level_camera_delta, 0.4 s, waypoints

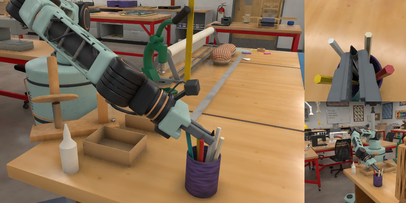R 134 295 512, 83 55 -4, -5 0 -100, 8. Camera 415, 0 37 93, 100 -1 0

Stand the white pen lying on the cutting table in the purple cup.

R500501501500500500515
